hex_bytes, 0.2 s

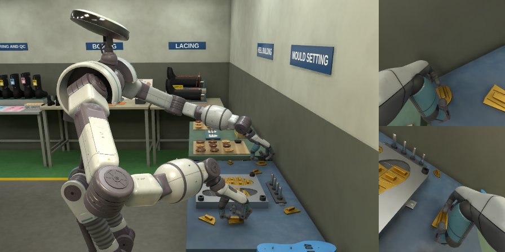R 181 713 1158, 0 100 0, 100 0 -9, 16, tips 24 32 133, 26 83 135, 9 54 80. L 428 705 1793, 0 100 0, -99 0 -13, 26, tips 24 -26 133, 25 -91 135, 8 -54 93. Base. Camera 1547, 0 26 97, 100 1 0

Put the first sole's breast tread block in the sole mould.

9367B46F57C081266EFDE8008008008008008007FE8117EF800800800800800800C7E800800800800800800800800800800800800
